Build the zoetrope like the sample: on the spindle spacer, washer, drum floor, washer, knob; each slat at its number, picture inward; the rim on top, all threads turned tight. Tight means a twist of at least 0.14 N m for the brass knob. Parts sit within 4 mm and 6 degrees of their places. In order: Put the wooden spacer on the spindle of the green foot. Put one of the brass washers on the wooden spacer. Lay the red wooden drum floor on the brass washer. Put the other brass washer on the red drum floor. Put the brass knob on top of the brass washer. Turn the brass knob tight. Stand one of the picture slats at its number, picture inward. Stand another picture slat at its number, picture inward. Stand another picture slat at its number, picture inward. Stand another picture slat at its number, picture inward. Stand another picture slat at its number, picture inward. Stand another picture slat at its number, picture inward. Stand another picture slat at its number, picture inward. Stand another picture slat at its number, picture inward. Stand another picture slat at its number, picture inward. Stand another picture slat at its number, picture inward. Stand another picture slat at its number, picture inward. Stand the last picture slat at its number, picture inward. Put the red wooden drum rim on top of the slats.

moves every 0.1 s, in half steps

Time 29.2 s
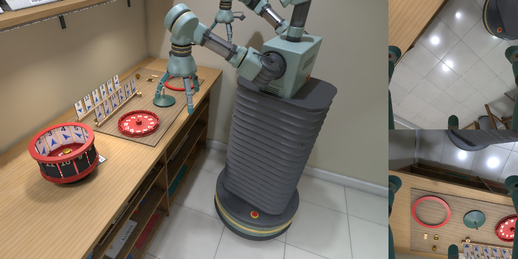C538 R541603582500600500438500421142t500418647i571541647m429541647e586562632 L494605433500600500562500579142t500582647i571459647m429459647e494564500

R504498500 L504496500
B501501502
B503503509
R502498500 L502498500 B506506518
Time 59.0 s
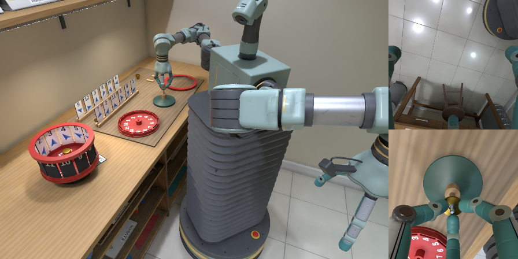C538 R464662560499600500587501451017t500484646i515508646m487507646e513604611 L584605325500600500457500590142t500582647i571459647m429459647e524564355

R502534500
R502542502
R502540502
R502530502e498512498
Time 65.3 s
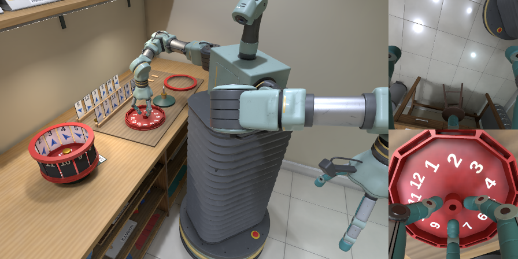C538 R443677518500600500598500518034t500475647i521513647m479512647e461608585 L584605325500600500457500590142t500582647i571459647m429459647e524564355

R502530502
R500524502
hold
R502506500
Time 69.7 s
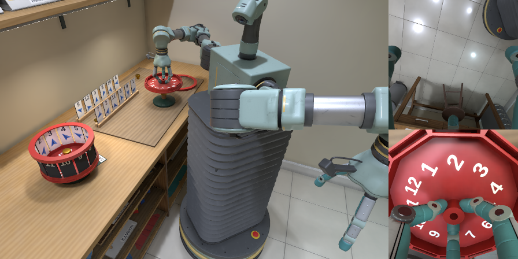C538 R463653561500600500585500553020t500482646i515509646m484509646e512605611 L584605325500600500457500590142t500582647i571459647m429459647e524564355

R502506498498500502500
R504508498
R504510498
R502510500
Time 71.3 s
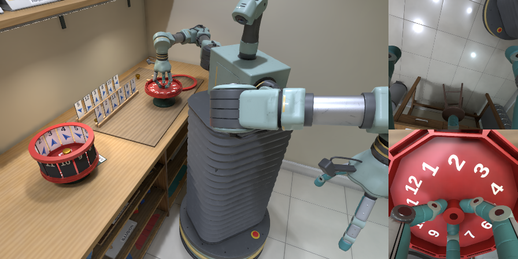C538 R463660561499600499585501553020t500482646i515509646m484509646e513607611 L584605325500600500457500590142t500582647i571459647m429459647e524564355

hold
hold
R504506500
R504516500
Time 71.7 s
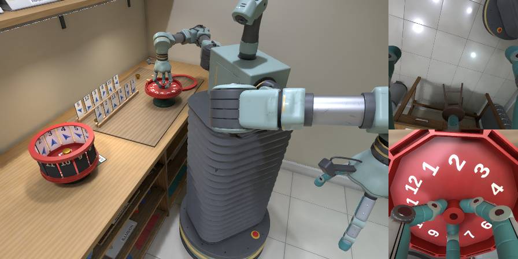C538 R463661561499600499585501553020t500482646i515509646m484509646e514607611 L584605325500600500457500590142t500582647i571459647m429459647e524564355

R504528500e498512498
R504536500
R504534500
R504526500
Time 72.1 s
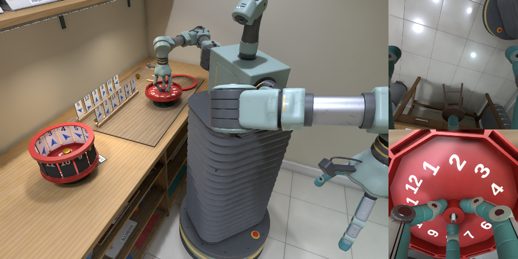C538 R463666561499600499585501553020t500482646i515509646m484509646e514608611 L584605326500600500457500590142t500582647i571459647m429459647e524564355

R504516500
Rm532483476
hold
hold
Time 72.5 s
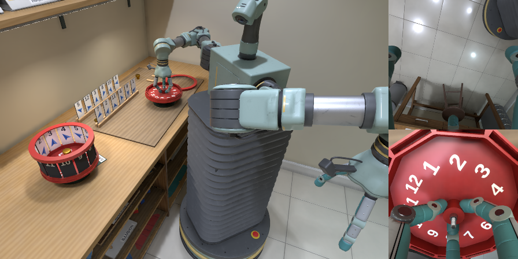C538 R463668561499600499585501553020t500482646i515509646m484509646e514608611 L584605325500600500457500590142t500582647i571459647m429459647e524564355

hold
Rt500513494i482490490m518491490
R504496500t500499500i499500500m501500500
R504486500t500499500i501501500m499501500
R504472500t500498500i502501500m498501500
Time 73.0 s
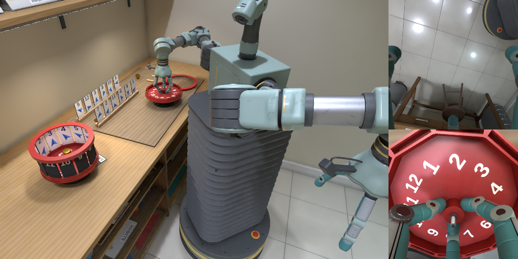C538 R464667561499600499585501553025t500480647i518510647m483510647e514608611 L584605325500600500457500590142t500582647i571459647m429459647e524564355

R500446498500502500500t500497499i502502499m497502499
R493424495t500493500i506503500m494504500
R474424482500508500500t500494500i506503500
R451436468500516500500i504502500
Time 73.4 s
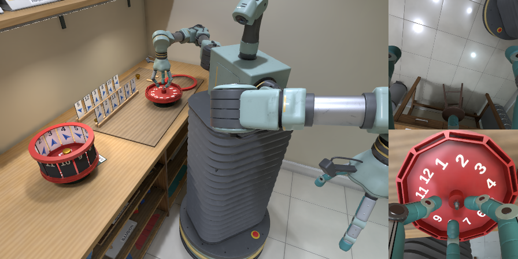C538 R461657560499600499586501551037t500473647i523513647m477513647e512606611 L584605325500600500457500590142t500582647i571459647m429459647e524564355

R419460449500528500500
R391478432500536500500
R372490420500542500500
R361496411500546500500
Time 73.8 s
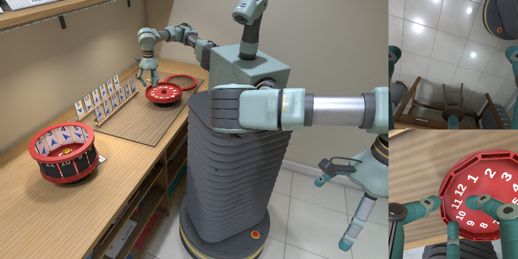C538 R447654551499600500593501537039t500473647i524514646m476514647e492604605 L584605325500600500457500590142t500582647i571459647m429459647e524564355

R357496407500548500500
R355496405500548500500e354482403
R353496405500548500500e361480392
R353498405500548502500
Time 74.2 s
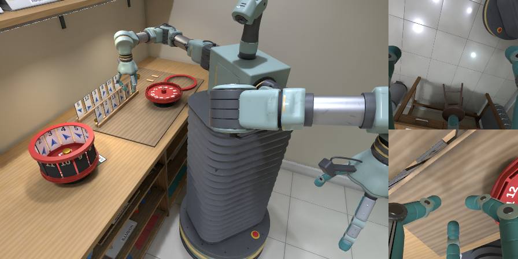C538 R421653535501600500600499509039t500473647i524514646m476514647e468601592 L584605325500600500457500590142t500582647i571459647m429459647e524564355

R353498405500548502500
R355496407500548502500
R357496409500546502500
R365500414500544502500
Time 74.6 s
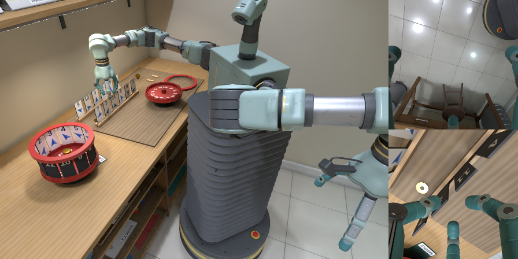C538 R397653520501600500598499483039t500473647i524514646m476514647e450599572 L584605325500600500457500590142t500582647i571459647m429459647e524564355

R387514428500538502500
R415532446500530502500
R447558467
R472576483500510502500
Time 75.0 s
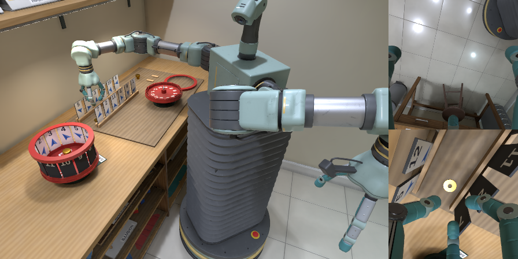C538 R384659512501600500595499468039t500473647i524514646m476514647e441601555 L584605325500600500457500590142t500582647i571459647m429459647e524564355

R487574495
R496558498
R500534500
hold
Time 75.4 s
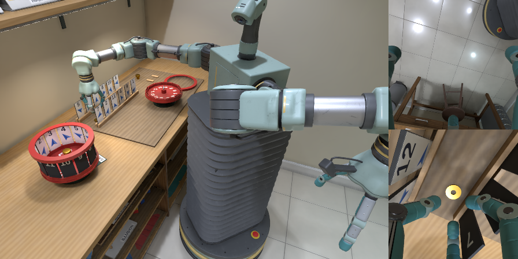C538 R383668511500600500594500466039t500473647i524514646m476514647e440606553 L584605325500600500457500590142t500582647i571459647m429459647e524564355

hold
hold
hold
R502506502
R502518502
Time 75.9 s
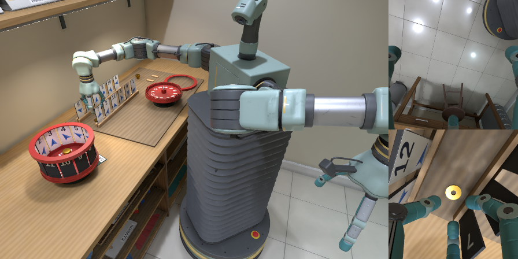C538 R383669511500600500594500467039t500473647i524514646m476514647e440607553 L584605325500600500457500590142t500582647i571459647m429459647e524564355

R500536502
R500550502
R500558502
R500558502
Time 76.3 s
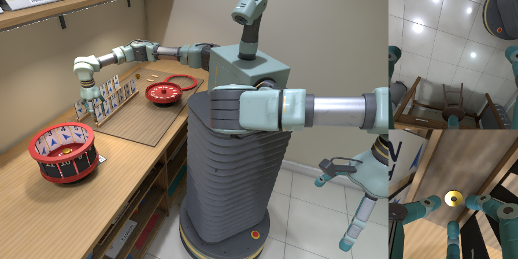C538 R382676511500600500594500467039t500473647i524514646m476514647e440611553 L584605325500600500457500590142t500582647i571459647m429459647e524564355

R502548500
R502538500
hold
R502510502
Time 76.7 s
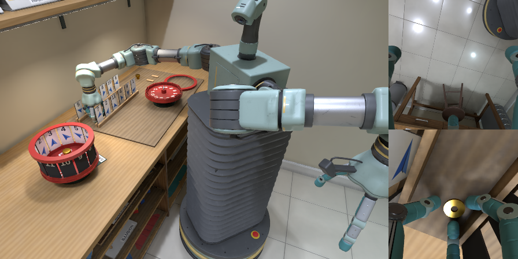C538 R382683511500600500594500467039t500473647i524514646m476514647e440615552 L584605325500600500457500590142t500582647i571459647m429459647e524564355

hold
hold
hold
Rt500504500i497498500m503498500
Rt500505500i496498500m504498500
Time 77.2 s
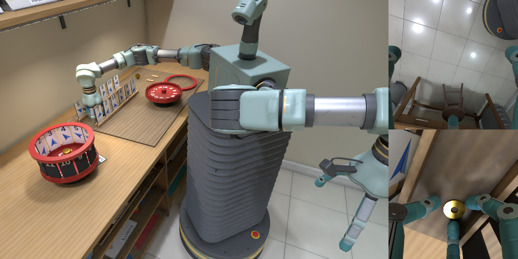C538 R382683511500600500594500467038t500473647i523513646m477513647e440615552 L584605325500600500457500590142t500582647i571459647m429459647e524564355

Rt500505500i496498500
Rt500505500i496498500m504498500
Rt500505500i496498500m504498500
Rt500505500i496498500m504497500
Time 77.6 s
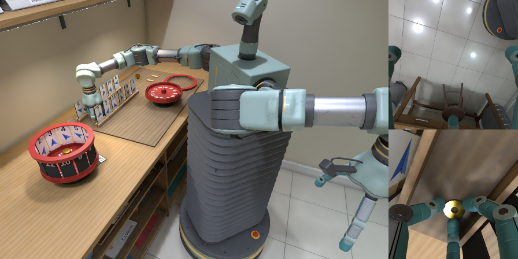C538 R382683511500600500594500467026t500480647i518511646m481511647e440615552 L584605325500600500457500590142t500582647i571459647m429459647e524564355

Rt500505500i496497500m504497500
Rt500505500i501500500m499500500
R502502502t500502499i496498498m504498498
Rt500504497i493496496m508496496
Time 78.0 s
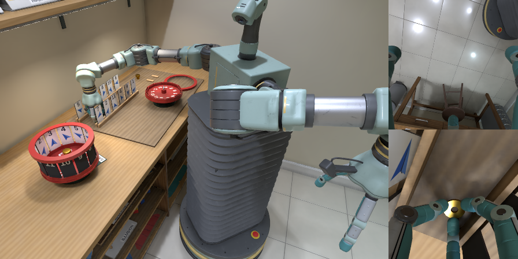C538 R382683511500600500594500467022t500484647i517510646m482510647e440615552 L584605325500600500457500590142t500582647i571459647m429459647e524564355

hold
Rt500504498m507496497
R502500502t500503499i493496497m507496497
R502490502t500504499i492496497m508496497
R502476502t500505498i491495496m509495496
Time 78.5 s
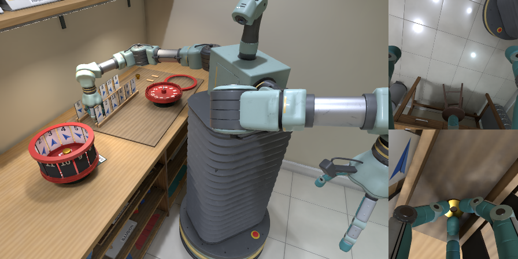C538 R382683511500600500594500467017t500486645i516508646m484508646e440615552 L584605325500600500457500590142t500582647i571459647m429459647e524564355

R502446502i490495496m510495496
R502414502t500506497
R502382500
R506366501500498500500
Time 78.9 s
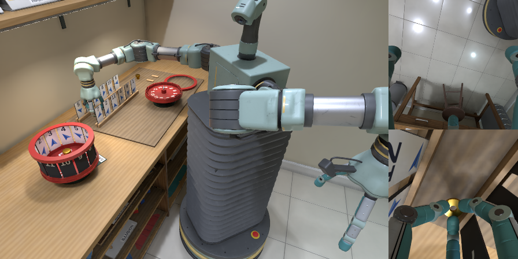C538 R382673511500600500594500467017t500485645i515508646m485508646e440609553 L584605325500600500457500590142t500582647i571459647m429459647e524564355

R517374508500494500500
R534396519500486500500
R562432538500472500500
R590460556500456500500
